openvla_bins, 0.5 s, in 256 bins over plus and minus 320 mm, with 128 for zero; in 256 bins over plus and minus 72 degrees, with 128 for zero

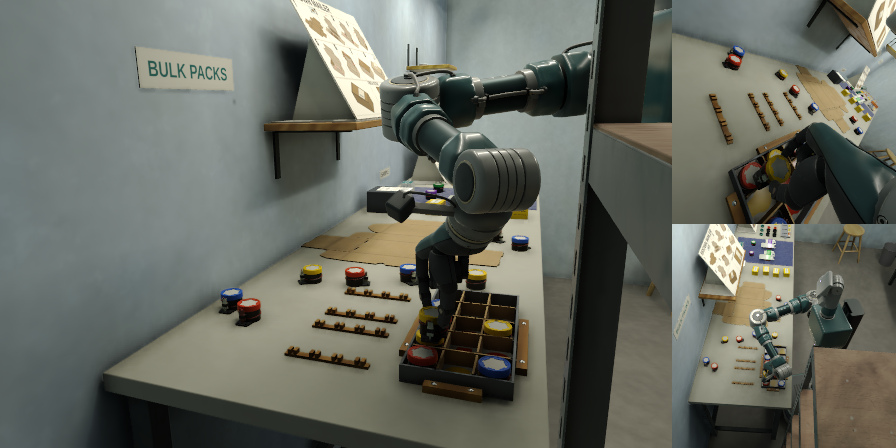R 135 117 679, 1 97 25, -22 -25 94, 22, tips 15 21 124, 15 72 125, 7 45 63, -10 42 56, -22 42 51. Base. Camera 367, -3 -97 -23

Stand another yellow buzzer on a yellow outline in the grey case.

137 134 123 128 127 128 18 128 128 128 128 128 128 128 128 128 128 128 128 128 128 128 128 128 128
